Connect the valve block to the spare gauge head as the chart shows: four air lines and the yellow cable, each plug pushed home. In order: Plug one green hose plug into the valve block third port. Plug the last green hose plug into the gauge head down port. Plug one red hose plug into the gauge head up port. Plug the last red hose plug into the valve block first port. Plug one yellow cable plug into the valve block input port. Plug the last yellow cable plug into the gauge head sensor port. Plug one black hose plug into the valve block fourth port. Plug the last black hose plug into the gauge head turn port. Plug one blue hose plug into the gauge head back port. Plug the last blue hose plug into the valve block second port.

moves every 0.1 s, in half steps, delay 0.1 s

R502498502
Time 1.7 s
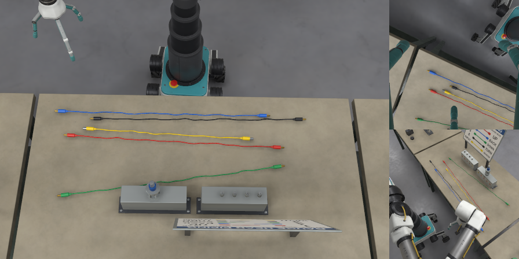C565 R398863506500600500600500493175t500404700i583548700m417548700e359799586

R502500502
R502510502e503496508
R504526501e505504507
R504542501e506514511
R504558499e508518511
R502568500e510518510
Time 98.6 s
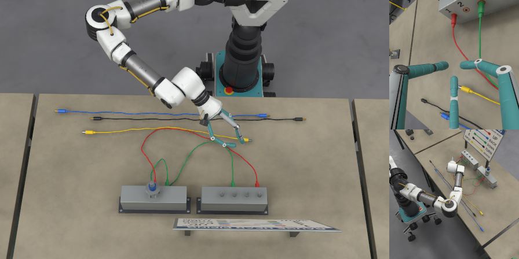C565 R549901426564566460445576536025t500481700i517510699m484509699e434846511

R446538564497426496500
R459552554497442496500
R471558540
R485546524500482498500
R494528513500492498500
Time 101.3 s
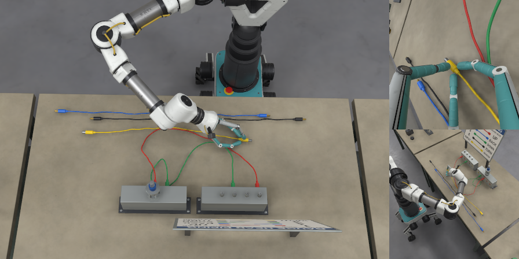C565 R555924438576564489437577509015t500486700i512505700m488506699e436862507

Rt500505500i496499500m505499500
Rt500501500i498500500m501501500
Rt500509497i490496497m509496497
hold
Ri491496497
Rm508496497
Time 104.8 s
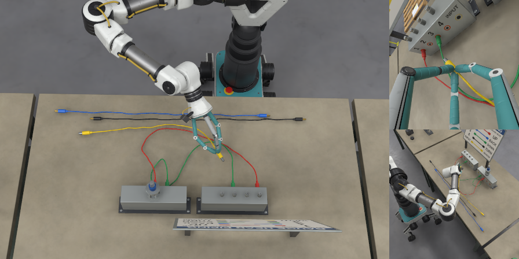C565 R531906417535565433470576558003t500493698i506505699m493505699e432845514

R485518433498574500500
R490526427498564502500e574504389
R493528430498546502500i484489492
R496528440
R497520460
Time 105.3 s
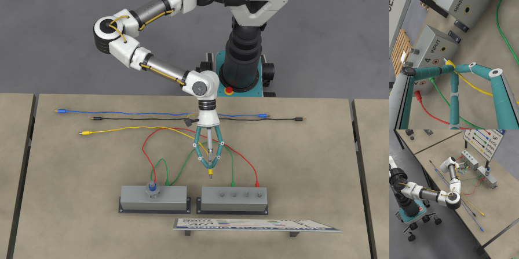C565 R525910404503564424498576564003t500493698i506505699m493506699e444844495

hold
R499502492500502500500t500511496i485489492m516490492
R502498500
R502498502
hold
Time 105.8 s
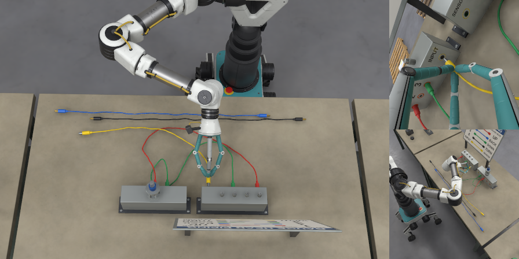C565 R524913399498564424501577564003t500493698i506505699m493506699e447846491

R502498502t500512496i484489492m517489492
R504498497
R505498493502502500500
R505498489
R504496487
R502498488
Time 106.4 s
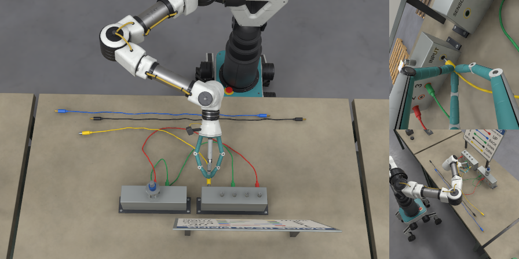C565 R524913397498565424502576565003t500494698i506505699m493506699e447846491

R502496488
R502496488
R502496486
R500496486
R500494484
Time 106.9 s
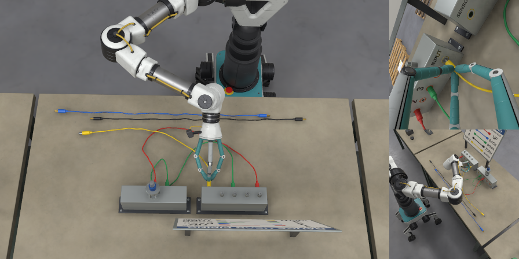C565 R524913395498565424502576565003t500494698i506506699m492506700e448846489

R500494482t500510497i485489493m516489493
R500494482t500509497i486488493m515489493
R500494482i486489493
R499492480t500507498i487489494m513489494
R499492476t500506498i488489494m512489494e505494495
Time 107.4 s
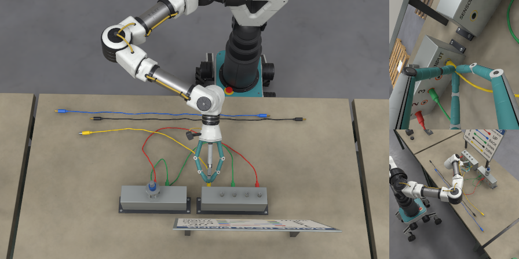C565 R524913393498566425502575566004t500496697i506508700m493508700e449846489

R499492474t500504499i489489495m511489495
Ri490489495m510489495
Rt500503499i491489495
R500496488i492489496m509490496
R501498494i491489496m510489496
R502500498t500505498i488487494m512487494
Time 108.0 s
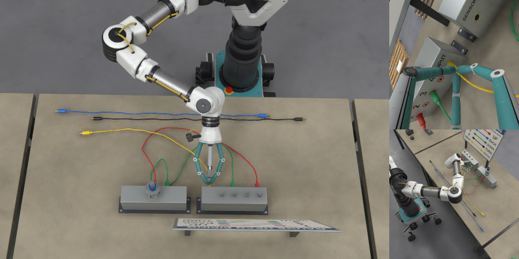C565 R524912392498566425502575566005t500497697i506509699m493510699e450845488

R503500504t500506498m513487494
R503502506i487487494
R503502510t500508497i485487493m515487493
R504502512
Rt500509497i486489493m514489493
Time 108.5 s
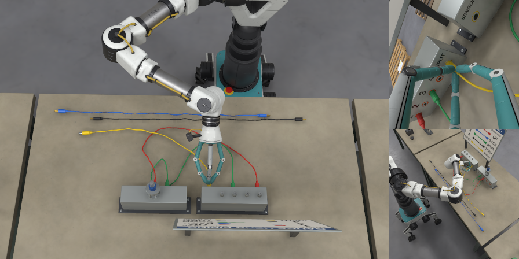C565 R524913392498565424502576565004t500495698i506507699m493507699e449845488

hold
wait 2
Rt500506498i491493495m510493495
Rt500497500i501499498m500499498
Rt500490501i509504500m492503500
Rt500489501i511506501m491505501
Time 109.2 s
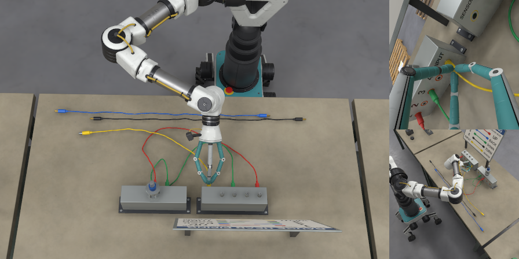C565 R524913393498565424502576565004t500492698i506504699m493505699e449845489

Rt500491501m492505501
Rt500497500i503502500m497502500
hold
Rt500501500
hold
R503494504
R502482514
R497464527500502500500
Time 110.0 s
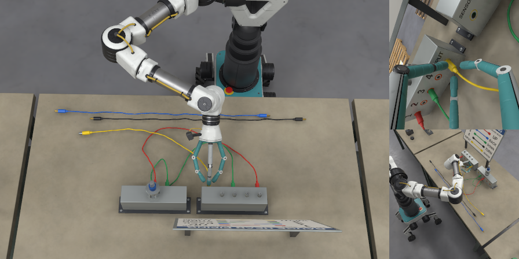C565 R524913393498565424502576565025t500481699i516510699m483509699e449845489

R484442548500510500500
R466426567500520500500e474470534
R440428579500538500500e480466531
R416442580500556502500
R395462576500568502500
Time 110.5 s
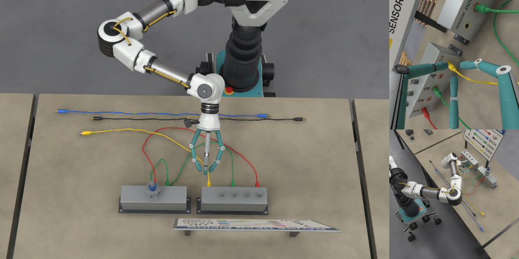C565 R521905400494565424506576565025t500481699i516510699m483509699e446841493

R384476570500574502500
R378486567500578502500e495494507
R375488563500578502500
R375492563500580502500
R373494563500580502500
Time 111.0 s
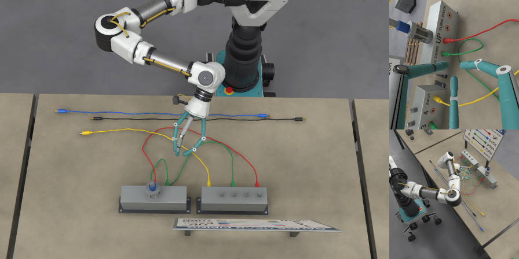C565 R496899415460565436535576555026t500481699i516510699m483509699e444839495

R375498563501580504500e491490511
R375500563501578504500e496468515
R375500563501578504500e496446519
R373502565500578502500e493446525
R371510563500578502500e493450525
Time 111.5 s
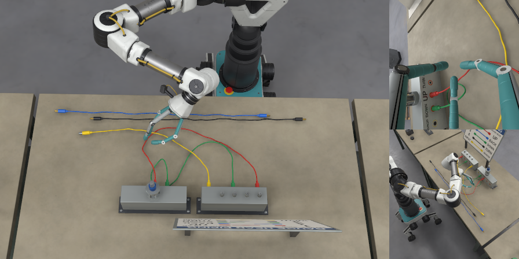C565 R471899429433565463556576532026t500481699i516510699m483509699e443836498

R369520562500576502500e486478528
R372538557500564502500e478504533
R381556550500550502500e467530539
R404564537e472532534
R429560526498516502500e477530527
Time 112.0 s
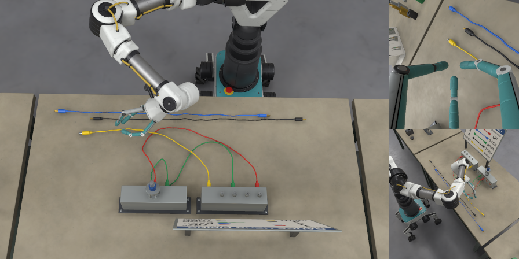C565 R446904442423564497564577504026t500481699i516510699m483509699e440831504

R460542515e484522518
R481524509
R494508503500500500500
hold
hold
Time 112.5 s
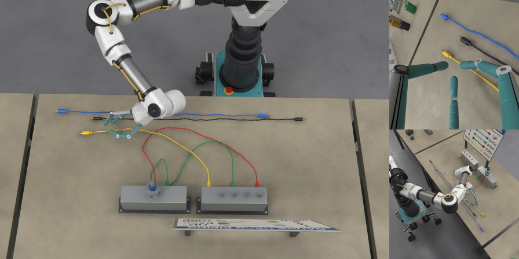C565 R436912445423563502563577499026t500481699i516510699m483509699e437835507

hold
R490504501500498500500
R476510501500496500500
R456518502500492500500
R442524502498488500500
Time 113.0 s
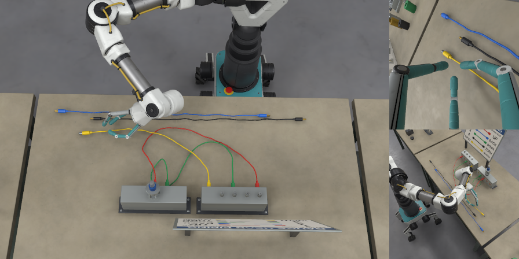C565 R434913445423564501564577500026t500481699i516510699m483509699e436836508

R434528501498486500500
R430532501498484500500
R434534501
R442534502e486516530
R456530500
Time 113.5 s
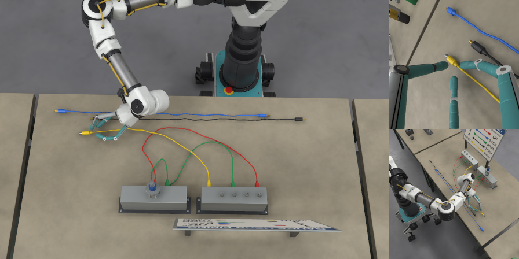C565 R422920444423564495564577505026t500481699i516510699m483509699e431840517

R470524500
R484514500
hold
Ri500501501
hold
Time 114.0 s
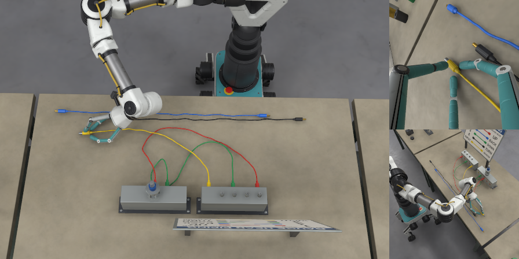C565 R416923444423564494563577505024t500481699i516508699m484508699e430841519

Rm500502501
hold
Rt500503500i498501501m501501501
R501502504t500505500i496499501m504500501
Rt500505500i496499500m504499500
R501504504t500505500i495499500m505499500
Rt500505500i495499500m504499500
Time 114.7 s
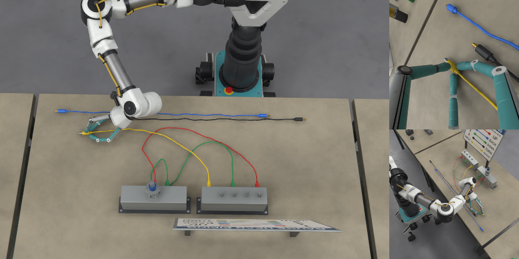C565 R416924444423564494563577505014t500486699i512505699m488505699e430841519

R503502504t500505500m504499500
Rt500503499i496499499m504500499
Rt500507497i492497497m508497497
R500502502
Rt500508497i492496497m507496498
Rt500509497i493496497m508496497
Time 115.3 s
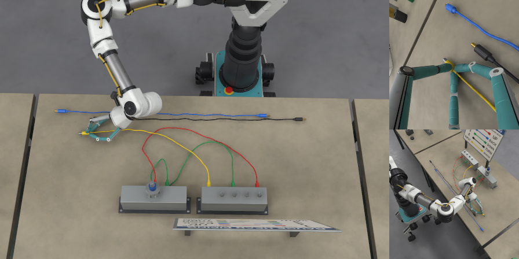C565 R416924444423564494563577505005t500489699i506504698m493504698e430841519

Rt500510497i491495497m509495497
R500498502t500511497i490494496m510494496
R502488502t500512496i488493495m511494495
R506472503t500513496i487493495m513493495
R515448504t500513495i486491494m514492494
R527426505t500512496i484490493m516490493
R535420505t500513495i483488491m518489491
R537428505t500514495i481488491m519488491
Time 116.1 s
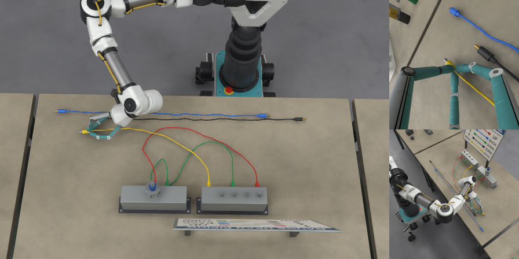C565 R418919445423564494564577505003t500493698i506505699m493505699e430840521

R529448504
hold
hold
hold
hold
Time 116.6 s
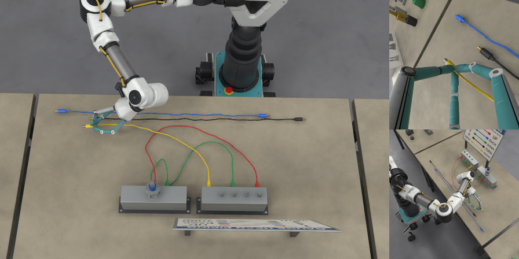C565 R422910445423564494564577505003t500494698i506505699m493506699e430838521

hold
hold
R525490491500496500500e506488485
R549484477500488500500
R580476465500470500500
R601474458500452500500
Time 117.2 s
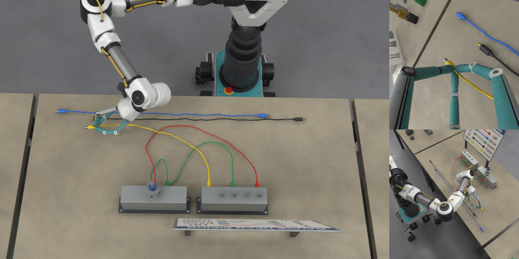C565 R426909443423564492563577507003t500494698i506505699m493506699e431837519

R612478459500436500500
R618480458500428500500e499490506
R618486460500424500500e494494517
R620490462500424500500e494496517
R618494464500422498500e491500523
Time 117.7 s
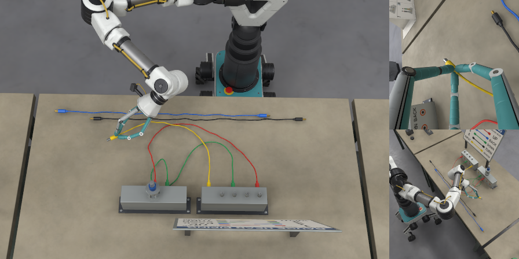C565 R447905433433564462555577532003t500494698i506505699m493506699e432834518

R618496464500422498500e488506528
R618494462500422498500
R618496464500422500500
R618496460500422500500
R615500457500422500500
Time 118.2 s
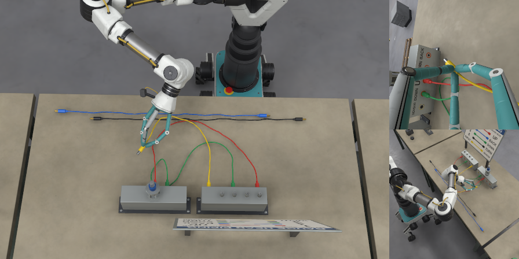C565 R471905423460564435533576555003t500494698i506505699m493506699e431834521

R614506445500422498500e496510513
R608512433500426498500e503500492
R596524417500442498500
R581532407500462498500
R557536414
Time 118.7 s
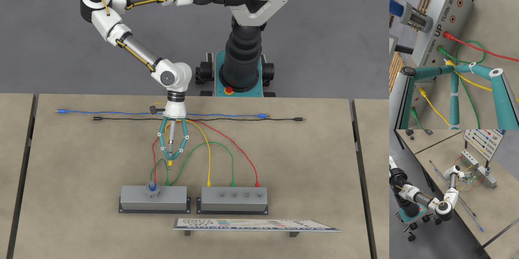C565 R493908410493565424505576565003t500494698i506505699m493506699e431834520

R535532429
R518522455
hold
hold
hold
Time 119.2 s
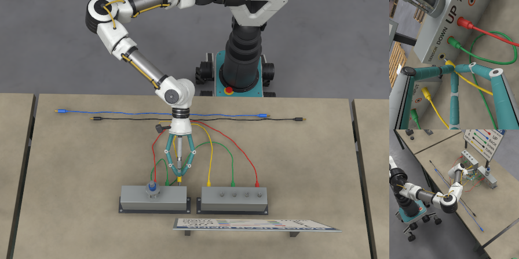C565 R499913399498565424502576565003t500494698i506505699m493506699e437833508

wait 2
R500496500
R499496496
R501496492
R502496488
R502496488
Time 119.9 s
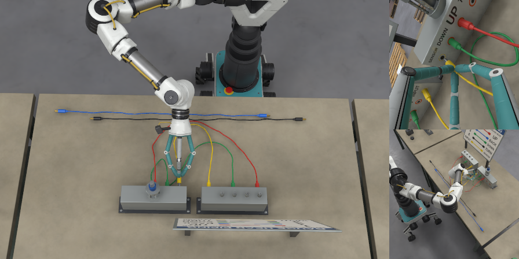C565 R498913398498565424502576565003t500494698i506505699m493506699e437833508

R502496488
R502496488
R502494486e507496491
R502494486e507494491
R500494486
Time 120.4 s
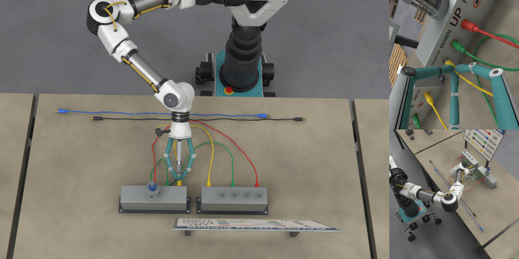C565 R499913396498565424502576565003t500494698i506506699m493506699e438833506

R500494484
R500494482
R502492482
R501492480
R501492478t500510497i483486491m517486492
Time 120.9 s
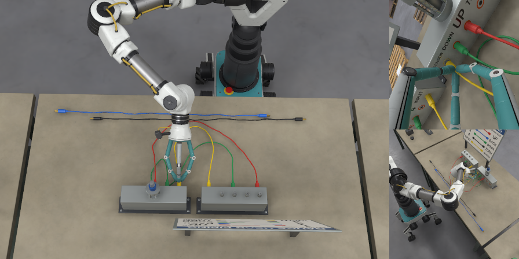C565 R498913394498565424502576565003t500496697i506507700m493508699e439832505

R501492476t500509497i483486491m517486492
R501492476
R499494480t500507497i484486492m515486493
R500494486t500506498i485486493m514486493
R499496492
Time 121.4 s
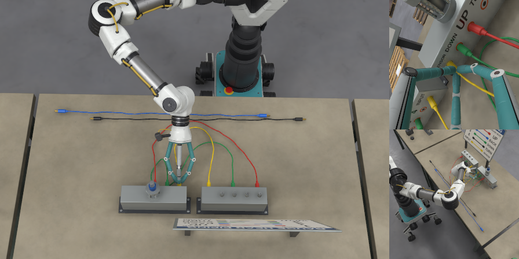C565 R499912392498566425502575566004t500498697i506509700m493510699e440832503

R499498496t500506498m515485493
R500498500496500501500
R501500504
R501502508
R502502512i486487493m514487493
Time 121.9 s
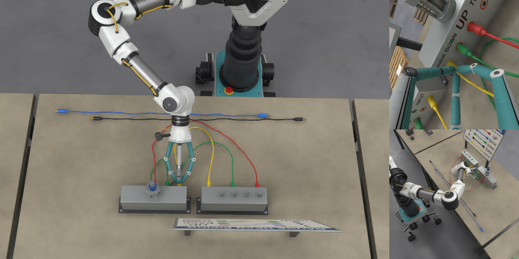C565 R499912392498565424502576565004t500497697i506508700m493509699e440832504

hold
Rt500508497i487489493
Rm513490494
Rm514490494
Rt500510497i485490493m515490493
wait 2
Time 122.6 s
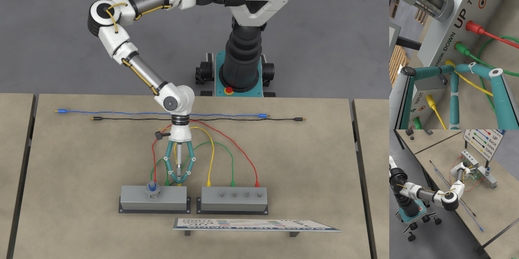C565 R499913393498564424502576564003t500494698i506505700m493506700e439833505

Rt500506498i490493495m510493495
Rt500496500i501499498m500499498
Rt500489502i509504500m492503500
Rt500488501i511505500m491504500
Rt500492501m492505501
Rt500498500i503502500m497502500
hold
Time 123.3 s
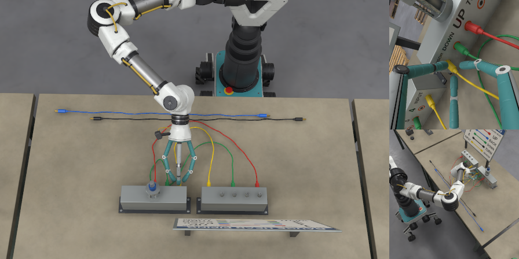C565 R498913393498565424502576565025t500481699i516509699m484509699e439833505

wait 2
R503494504
R504482516e495494511
R508464529500498500500e489488524
R521442550500486500500e476488548
R535428566500470500500e465494571
R556432575500452500500
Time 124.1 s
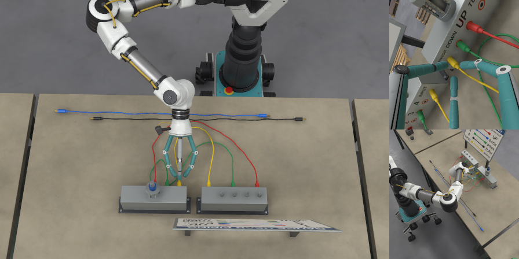C565 R500908398500565424500576565025t500481699i516510699m483510699e438831508

R572446575500438500500e458524580
R588462567500428500500e466536563
R597476560500422498500e475538544
R602484555498420498500e483532524
R604486551497420496500
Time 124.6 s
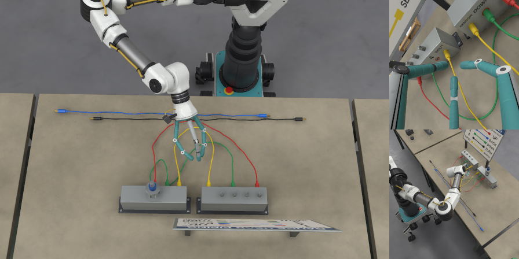C565 R516900411530566431474575560025t500481699i516510699m483510699e431834520

R603488549497422496500
R603488549497422496500
R604492551497422496500
R604494555497420496500
R603498559497420496500
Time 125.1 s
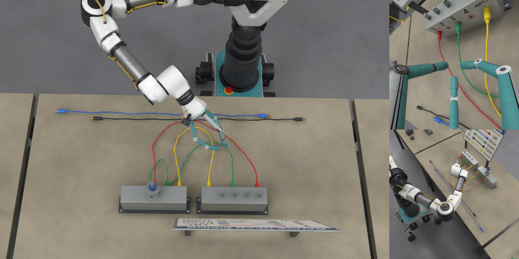C565 R537899422560565454448576540025t500481699i516510699m483510699e431839519

R601500563497420496500
R600506568497420496500e533530431
R598512570498420498500
R598532568500428498500
R599550564500440498500
